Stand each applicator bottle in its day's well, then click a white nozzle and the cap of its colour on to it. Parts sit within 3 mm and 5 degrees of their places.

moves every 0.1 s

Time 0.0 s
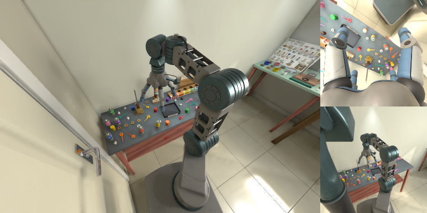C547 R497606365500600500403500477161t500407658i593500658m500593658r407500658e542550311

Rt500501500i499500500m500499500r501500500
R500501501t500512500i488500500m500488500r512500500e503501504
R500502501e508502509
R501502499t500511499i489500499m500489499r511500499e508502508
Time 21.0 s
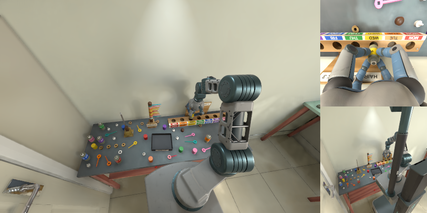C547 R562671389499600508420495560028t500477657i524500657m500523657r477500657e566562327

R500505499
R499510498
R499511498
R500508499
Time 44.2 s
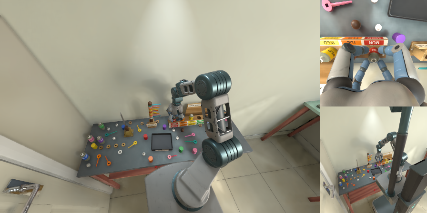C547 R527677384500600500420500560042t500469657i531500658m500530657r469500657e547564334

R497479495
R494480489
R490482478
R485485469
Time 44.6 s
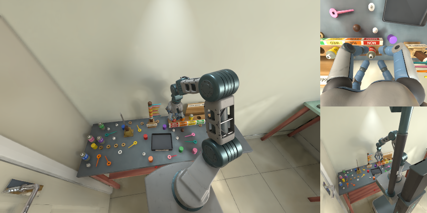C547 R524669379500600501420500560043t500469657i531500658m500531657r469500657e548559327

R480489460
R477493455
R474496453
R471499454500500500500
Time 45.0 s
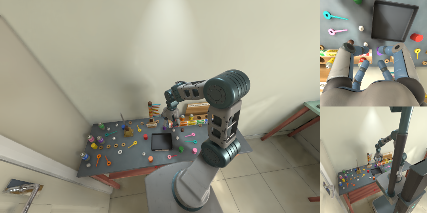C547 R515665360500600501420499560043t500469657i531500658m500531657r469500657e548554315

R465501458
R460501463500500501500e488501491
R455502469500500501500
R453503474501500501500
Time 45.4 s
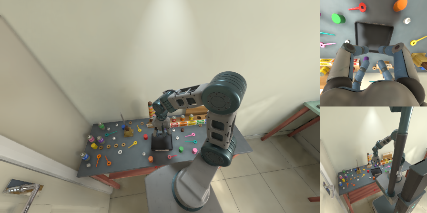C547 R498666344500600502421499561043t500469657i531500658m500531657r469500657e543553311

R448504480
R447504484501500500500
R447503488
R446504491501500501500
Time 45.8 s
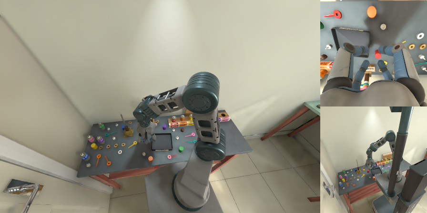C547 R476667337500600504421498561043t500469657i531500658m500531657r469500657e527556314

R446504494501500501500
R446504495502500501500e460516503
R446504496
R446503497
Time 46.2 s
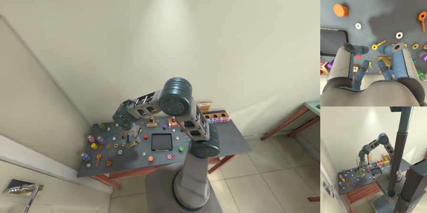C547 R453669334500600506421496561043t500469657i531500658m500531657r469500657e509562316

R445503499501500501500
R445503500502499501500
R446501502
R446500504501500501500
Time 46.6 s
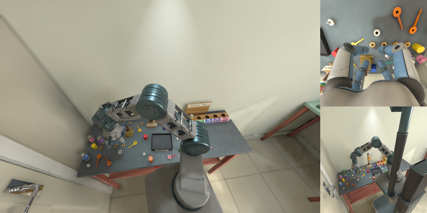C547 R429670334500600507420495560043t500469657i531500658m500531657r469500657e491570317

R446500507501500501500
R447499510
R450498511
R455498511501500501500
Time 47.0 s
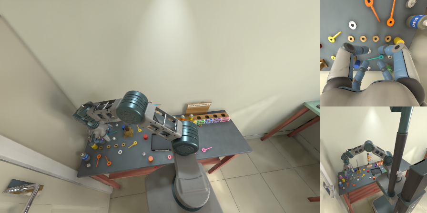C547 R406670338499600507420495560043t500469657i531500658m500531657r469500657e472579319

R463498509
R472499507
R484502504
R494504502
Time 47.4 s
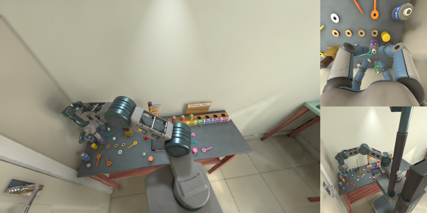C547 R394670341499600508420494560043t500469657i531500658m500531657r469500657e462585319

R499503501
hold
hold
hold
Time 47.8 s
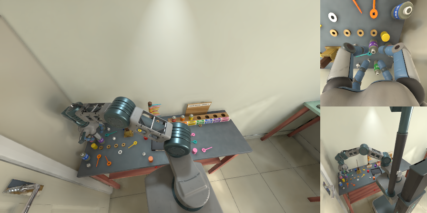C547 R394671341499600508420494560043t500469657i531500658m500531657r469500657e461585319

R501511499e499508501
R501523499
R500527499
R500523499t500505500i495500500m500496500r505500500
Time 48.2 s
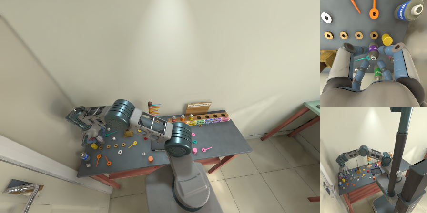C547 R394679341499600508420494560042t500469657i531500658m500531657r469500657e460589319

R500515500
R500508501t500505500i495500500m500496500r505500500
Rt500505500i495500500m500496500r505500500
Rt500505500i495500500m500496500r505500500
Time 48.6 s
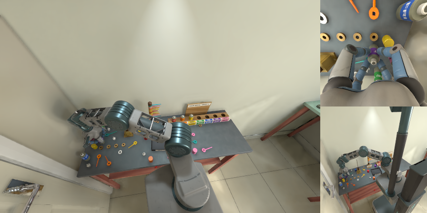C547 R394683341499600508420494560031t500476658i525500658m500526657r475500658e460591320

Rt500505500i495500500m500496500r505500500
R501500500t500502499i497500499m500497499r503500499
Rt500505497i492500496m500492496r508500496
Rt500508495i486500493m500487493r513500493
Rt500509496m500487494r514500493
Rr513500494
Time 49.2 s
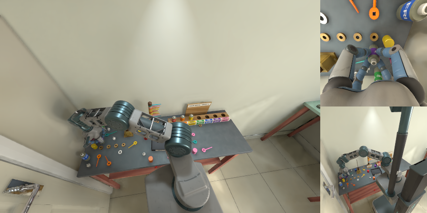C547 R394683341499600508420494560028t500478657i523500657m500524657r477500657e460591320

R500499500
R500495500
R501492499
R508490497
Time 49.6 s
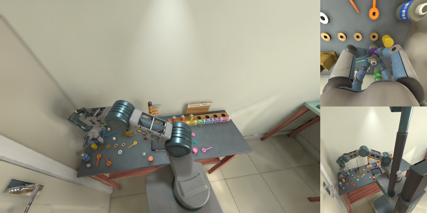C547 R394681341498600508420494560027t500478657i523500657m500524657r477500657e460590319

R516489494
R527489491
R535489488
R542488488
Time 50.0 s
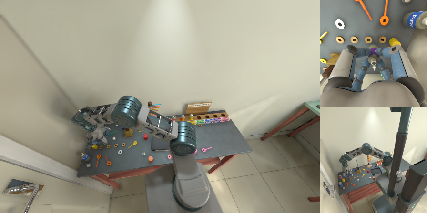C547 R404677337498600509420493560027t500478657i523500657m500524657r477500657e470582318

R547488489
R552490494
R554491499e546479499
R555492503
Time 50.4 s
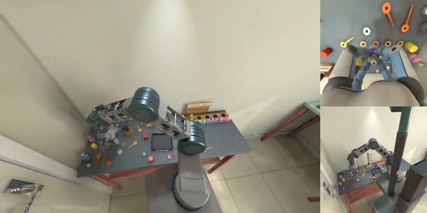C547 R426672334498600509420493560027t500478657i523500657m500524657r477500657e489571317

R555493506
R554494508
R554495509
R554494509
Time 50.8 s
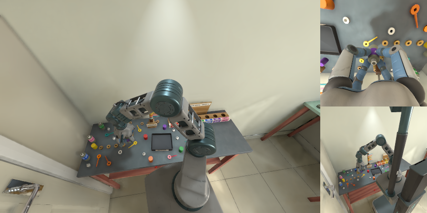C547 R449670338498600509420493560027t500478657i523500657m500524657r477500657e507563316

R554494510
R553495511
R553495511
R553495512
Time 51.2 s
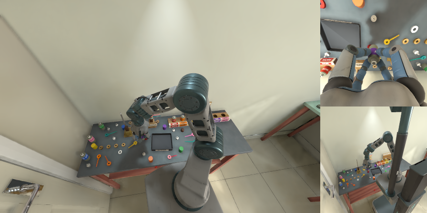C547 R472667342498600509420493560027t500478657i523500657m500524657r477500657e525557315

R554495512
R554495513
R553495513
R553496513
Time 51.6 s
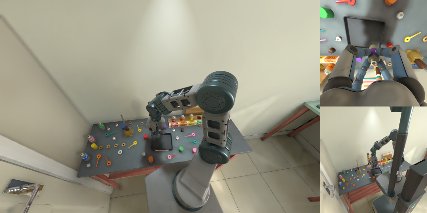C547 R495665348498600508420493560027t500478657i523500657m500524657r477500657e542553311

R553496513
R553496514
R553495514
R553496514
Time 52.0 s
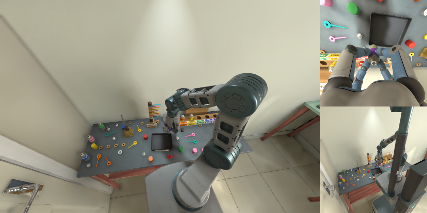C547 R518664353498600508420493560027t500478657i523500657m500524657r477500657e554552306

R553496514
R553496514
R553496515
R552496516500500499500
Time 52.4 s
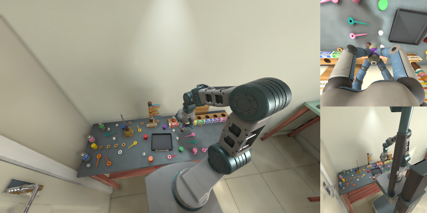C547 R541662360498600508420493560027t500478657i523500657m500524657r477500657e563551302

R552496516e516504499
R552496516
R553496516
R552497518
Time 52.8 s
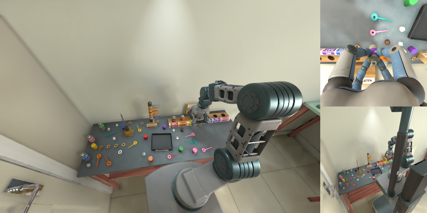C547 R563660367498600508420494560027t500478657i523500657m500524657r477500657e569553303

R551497518
R551497518
R551497520
R550498523
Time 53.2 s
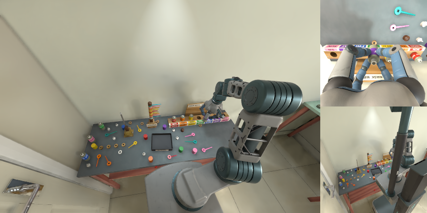C547 R586659375498600508420494560027t500478657i523500657m500524657r477500657e576556309

R549498525
R546500529
R542503532
R536509532500500499500e519525530
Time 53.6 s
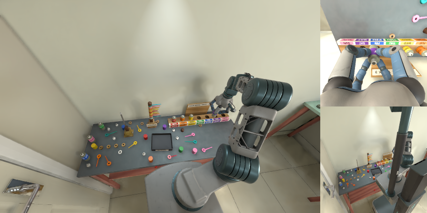C547 R606659387498600508420494560027t500478657i523500657m500524657r477500657e585563321

R530515529
R521520520
R511521513i486500494
R504517506
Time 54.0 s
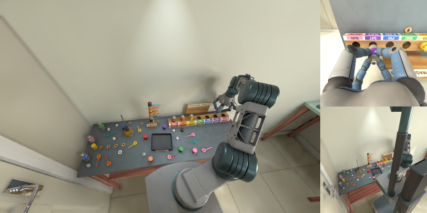C547 R616667396498600507420495560027t500478657i523500657m500524657r477500657e591573330

R500511502
R499506500
hold
hold
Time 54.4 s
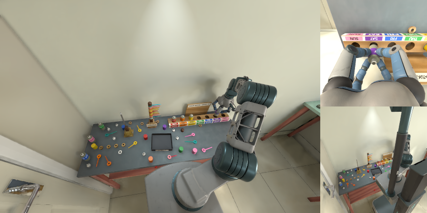C547 R616671396499600508420495560027t500478657i523500657m500524657r477500657e591574332

hold
hold
R499504500
R499509500
R499510500
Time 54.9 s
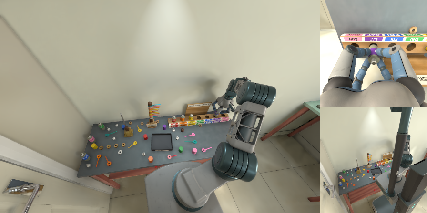C547 R615673396499600508420495560027t500478657i523500657m500524657r477500657e591575332

R500509500
R500508500
R500509500
R500510500
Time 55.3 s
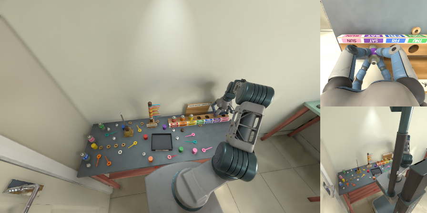C547 R615677396499600508420495560027t500478657i523500657m500524657r477500657e592576333

R500510499
R500509500
R500506500
R500503500
